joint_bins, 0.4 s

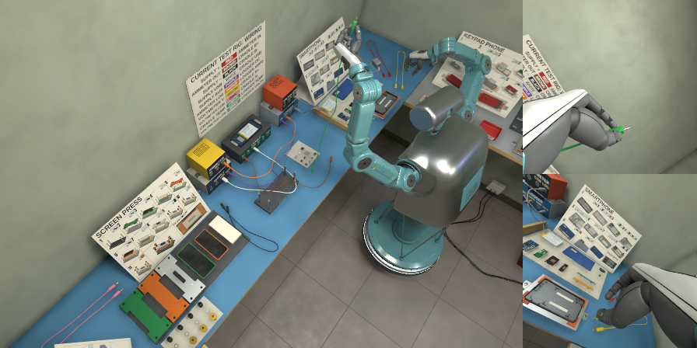R joints 153 73 -84 123 -83 99 -125, 469 -309 223, 0 4 -100, 100 -7 0, 11, tips 15 28 124, 15 65 125, 7 44 74. L joints 162 40 -55 57 -93 61 -73, 522 272 739, 39 -86 34, -91 -41 0, 1, tips 16 -35 124, 16 -56 126, 7 -45 62. Torso joints 90. Base. Camera 4 1202 1474, 38 -37 -85, -71 -71 -1

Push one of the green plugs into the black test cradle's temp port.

128 127 128 128 128 128 129 30 128 128 128 128 128 128 128 128 128 128 129 128 128 128 128 128 0 128 128 128 128 128 128 128 128 128 128 156 101 131
